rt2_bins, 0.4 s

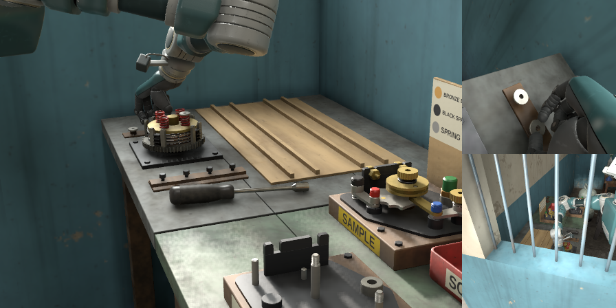R 350 43 5, 1 -1 -100, -27 96 -1, 6, tips 17 31 107, 18 60 108, 7 43 67, -10 40 60, -21 40 54. Base. Camera -208 -1208 411, 49 81 -33, 85 -52 -3

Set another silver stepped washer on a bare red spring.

0 126 118 151 128 128 128 255 128 128 128 128 128 128 128 129 126 128 129 126 128 129 126 128 128 128
